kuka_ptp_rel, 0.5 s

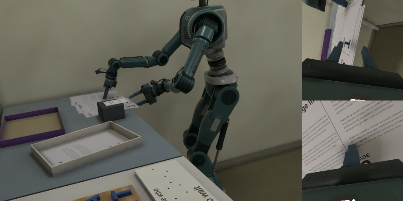R joints 47 -13 -23 49 -2 -76 28, 631 -19 836, 38 1 -92, -2 -100 -2, 0. L joints 32 34 -87 107 -36 -70 16, 456 85 826, 93 -9 -36, -38 -15 -91, 50. Torso joints 432. Base. Camera 339 1969 1385, 1 -96 -29, -100 2 -9

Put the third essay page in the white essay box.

R: GRIP(0.4)
L: PTP_REL {A1 -0.23, A2 -0.29, A3 0.13, A4 -0.22, A5 -0.22, A6 -0.50, A7 0.07}
L: GRIP(0.2)
